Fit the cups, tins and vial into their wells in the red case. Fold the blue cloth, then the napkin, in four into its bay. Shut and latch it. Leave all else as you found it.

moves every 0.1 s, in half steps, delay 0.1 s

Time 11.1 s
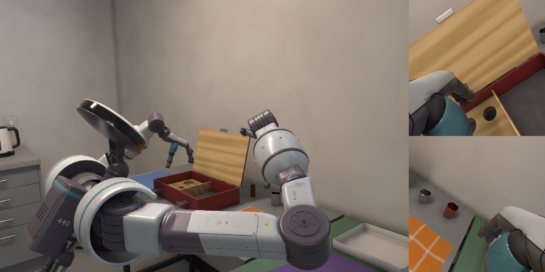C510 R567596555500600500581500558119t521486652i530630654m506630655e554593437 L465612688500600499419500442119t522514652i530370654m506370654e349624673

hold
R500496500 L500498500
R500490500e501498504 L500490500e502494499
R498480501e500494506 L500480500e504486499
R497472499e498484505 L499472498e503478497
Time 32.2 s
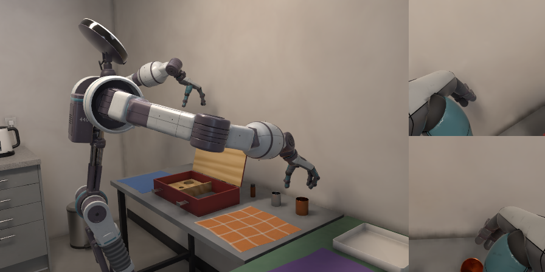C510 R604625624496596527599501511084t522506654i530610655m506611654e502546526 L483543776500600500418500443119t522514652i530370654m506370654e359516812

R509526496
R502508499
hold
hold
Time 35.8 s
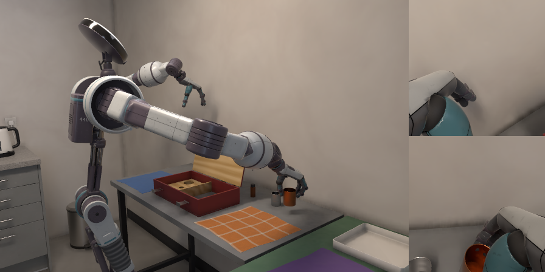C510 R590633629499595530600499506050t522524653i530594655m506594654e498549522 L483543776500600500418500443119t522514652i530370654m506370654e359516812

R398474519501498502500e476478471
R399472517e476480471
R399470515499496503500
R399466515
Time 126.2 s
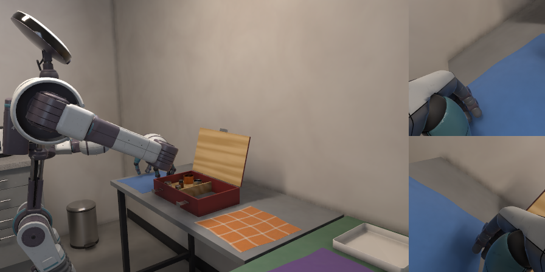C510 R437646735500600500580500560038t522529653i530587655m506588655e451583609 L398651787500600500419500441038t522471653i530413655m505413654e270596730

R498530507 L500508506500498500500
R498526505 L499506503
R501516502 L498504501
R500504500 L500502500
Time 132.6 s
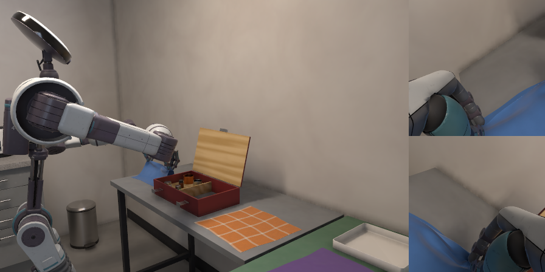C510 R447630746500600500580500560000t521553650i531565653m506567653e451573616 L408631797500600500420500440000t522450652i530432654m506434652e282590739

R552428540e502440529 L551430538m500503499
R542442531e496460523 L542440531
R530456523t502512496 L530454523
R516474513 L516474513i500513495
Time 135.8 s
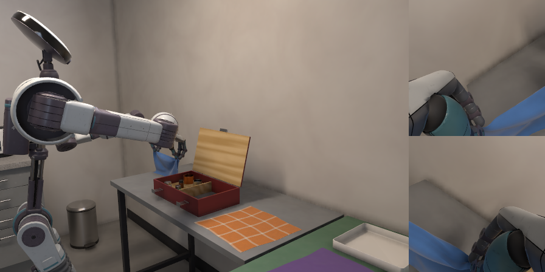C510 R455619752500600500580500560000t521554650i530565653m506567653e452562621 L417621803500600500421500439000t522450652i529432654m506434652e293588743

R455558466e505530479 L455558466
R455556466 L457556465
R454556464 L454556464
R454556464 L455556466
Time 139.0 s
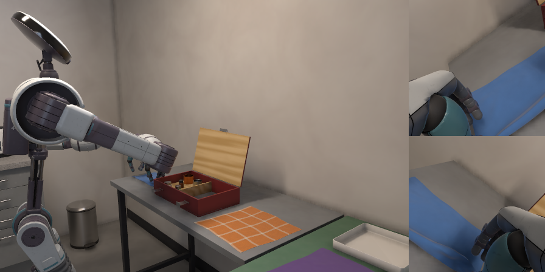C510 R425642731500600500574500567032t521532653i530584654m506584654e451584607 L389643780500600501416500446031t522468653i529416655m506416654e258588729

R489498517501464502500t500498500i500501500m500501500e515482494 L527498498498536501500t500501500i500499500m500499500
R489502517501464502500t500495500i500504500m500504500e513486495 L529502498498536501500t500505500i500496500m500496500
R490500519501464502500t501498500i500501500m500502500 L529500498500536500500t500502500i500499500m500499500
R489498517501462502500t501496500i500504500m500504500 L528500496499538498500t500505500i500496500m500496500
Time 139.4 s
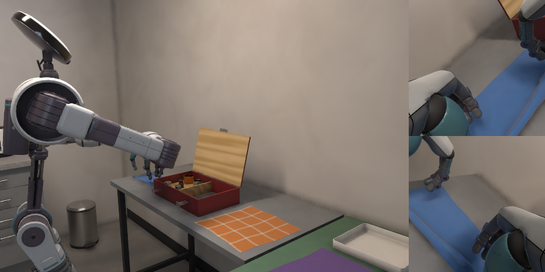C510 R422641735500600500552500586040t521528653i530588655m506588654e455578606 L396642779499600501404499474039t521472653i530413655m506412654e264580737

R489500517501462502500t500498500i500502500m500502500 L528502496497538499500t500501500i500499500m500499500
R489500517501464502500t500496500i500504500m500503500 L528500496498536501500t500504500i500496500m500496500
R487502518501464502500t500498500i500502500e508480505 L529500498500536500500t500501500i500498500m500498500
R489502517501462502500t500497500i500503500m500503500e507478508 L528502496499536498500t500504500i500496500m500496500
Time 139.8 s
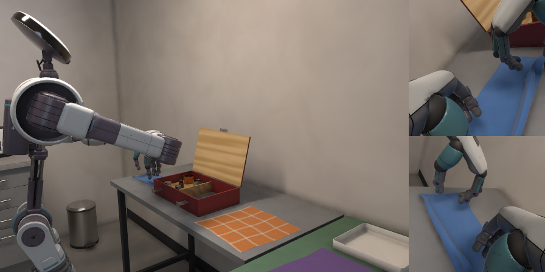C510 R420641739500600499526500597046t521525653i530591655m506591655e457575607 L402642778499600501400499502045t521475653i530409655m506409655e272580741

R489500517501462502500e504478509 L526500496497536499500t500501500i500499500m500499500
R487500518501464502500t500497500i500503500m500503500e501480513 L528500496498536501500t500504500i500497500m500497500
R487500518501464502500 L528500496500536500500t500502500i500499500m500499500
R489502517501462502500t500497500i500502500m500503500 L528502496500536500500t500504500i500497500m500497500
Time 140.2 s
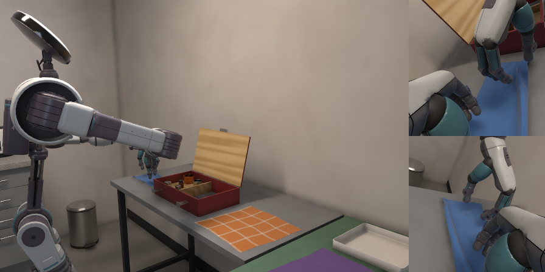C510 R417641742501600499502501600051t521523653i530594655m506594655e457571609 L408642777500600500403500526050t521477653i530407655m506407655e280583742

R490500519501462502500i500502500 L529500498500536500500t500502500
R490500519501464502500t500497500i500502500m500502500e482512515 L529500498500536500500t500503500i500497500m500497500
R487500518501464502500i500502500m500502500e476524516 L528500496499536503500
R487502516501464502500t500497500i500502500m500502500 L528500496499536503500t500503500i500497500m500497500
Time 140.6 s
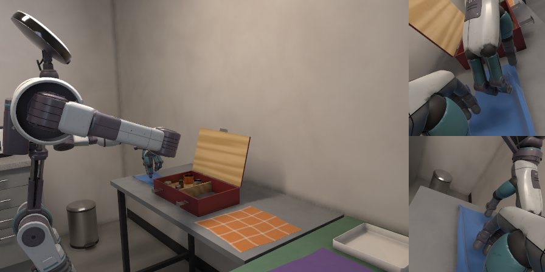C510 R415641746500600500474500597057t521520653i530596655m506597655e455570613 L414642777501600500414500551056t521480653i530404655m506404655e292587743

R489500517500464500500i500502500m500502500 L528500496500536500500m500498500
R489500517500462500500t500497500i500503500m500502500 L528500496500536500500t500503500i500497500m500497500
R484508521501466502500m500502500 L529508491501532502500
R478522527501472502500i500502500m500502500 L532520483501528502500t501502500i500498500m500498500
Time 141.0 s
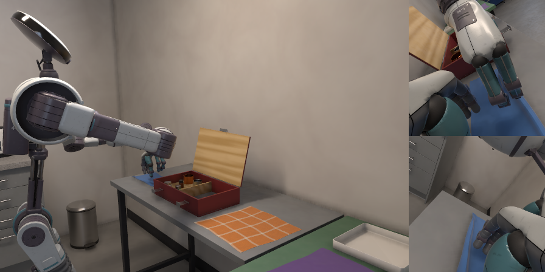C510 R413641749500600500449500586062t521517653i530599655m506599655e450572618 L420642775501600500431501573061t521483653i530401655m506401655e306589744

R478536527500482500500 L530536478501518502500
R480540527499492498500 L524542478500508500500
R486542518 L514542482t500501500
R491538510e481514512 L507538489
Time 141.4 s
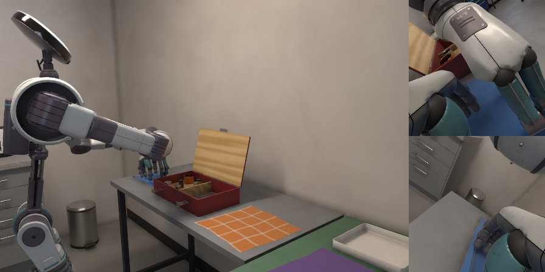C510 R408649755500600499439500579064t521516653i530600655m506600655e440576626 L426650771500600500440500580064t522484653i530400655m506400655e316592743

R499526503502500499500e493508503 L503526497
R500512500
hold
hold
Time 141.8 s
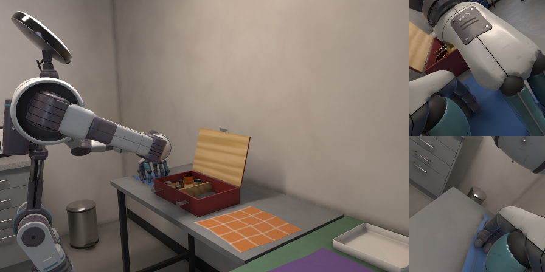C510 R408653756500600500439500579064t521516653i530600655m506601655e437578628 L427654770501600500440500580065t521485653i530400655m506400655e317594741

hold
hold
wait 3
R500502500 L500502500
R500506500 L500504500
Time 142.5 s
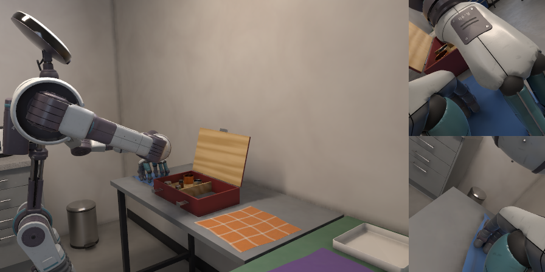C510 R408654756500600500439500579064t521516653i530600655m506601655e437578628 L426655770501600500440500580065t521485653i530400655m506399655e317594741

R500506500 L500506500
R500508500t501499500
L500506500m501499500
hold
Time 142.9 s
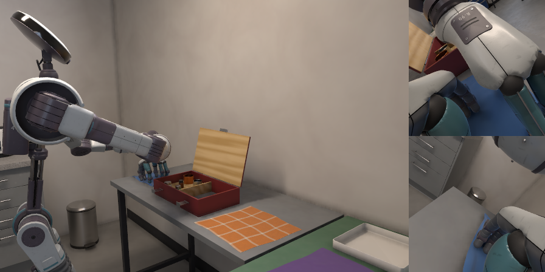C510 R408654756500600501439500579065t521515653i530600654m506600654e437578628 L426655770501600500440501580064t521485653i530400655m506400654e317594741

R502506499i499501500 Li500499499
Rm500501500
L500506500
Rt501502500i500498500m500499500 Lt500498500i500502501m500501501
R500504500t501505500i500495500m500495500 Lt500495500i500506501m500504501
Rt501509500i500491500m500491500 Lt500491500i500509501m500508501
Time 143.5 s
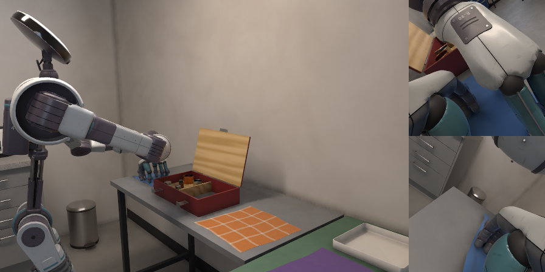C510 R408654756500600500439500579064t521516653i529600654m505600654e437578628 L426655770501600500440501580064t521484653i530400655m506400654e317595741

Rt500511500i500489500m500489500 L499506503t500489500i500511500m500511500
R503506501t500511500i501488500m500489500 Lt500489500i500512500m500512500
Rt500510500i501488500m500489500 Lt500490500i500512500m500512500
Rt500510500i500488500m500489500 Lt500490500i500512500m500511500
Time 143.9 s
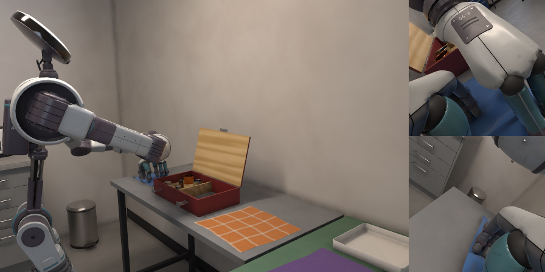C510 R407654756500600500439500579042t521526653i530587655m505587654e437578628 L426655770501600500440501580040t522472654i530412655m506412655e317595741

Rt500511500i500490500m500490500 Lt500490500i500507500m500511500
Rt500511500i500495500m500495500 Lt500494500i500508499m500505500
Rt500501500m501500500 Lt500496500m500504500
R501506502t501509497i500493498m500497499 Lt500497499
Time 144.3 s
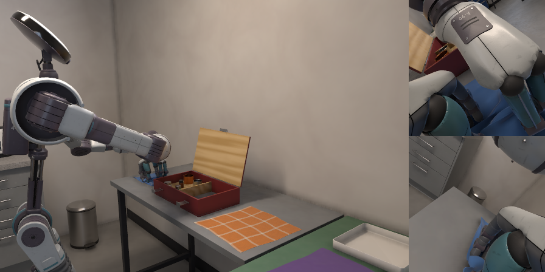C510 R408654756500600500439500579021t521536654i530577655m505577654e437578628 L426655770501600500440501580020t522463654i529422655m506423655e317595741

Rt502516495i499487496m500493498 Lt501488497i500508498m500505499
Rt502521493i499485495m500491497 Lt501481494i500513496m500507497
Rt502515495
R502504499 Lt500491497i500507498m500503499
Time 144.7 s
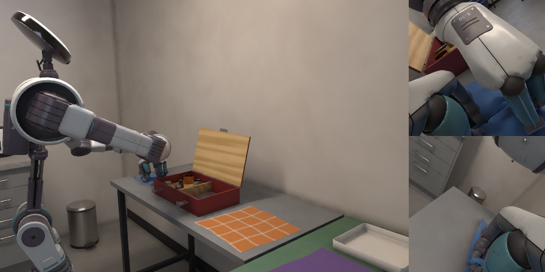C510 R408654756500600500439500579004t521546650i529568652m506571652e437579628 L426655770501600500440500580002t523452651i530430653m506429652e317595741

Rt502511497 L500502500t500496499i500503499m500500501
Rt502510498i500493498m500497500 Lt500499500i500502500
Rt502508498m500498500 Lt499500500i500501500
Rt502505499i500495499m500498500 Lt499501501i500500501
Rt501503500i500496500 Lt499502501m500499501
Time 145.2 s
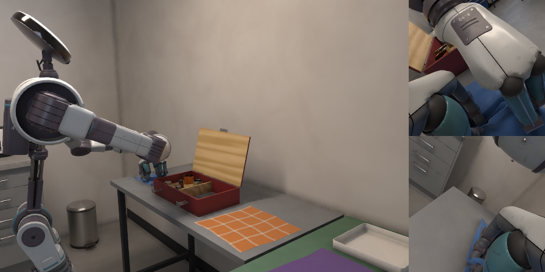C510 R408654756500600500439500579004t521545652i529568653m506570653e437579628 L426655770501600500440500580004t522455652i530430654m506429653e317594741

Rt501500500i500498500m500500501 Lt499502501
Rt501499501i500499501
Lt500502501
Rm500499500 Lt500501500m500500501
Rt501507498i500495498m500497499 Lt500495499i500503499m500502500
Rt502515495i500490496m500494498 L501506502t501487496i500508497m500504499
R500504500t503520493i500488495m501493497 Lt502481493i500512495m500506497
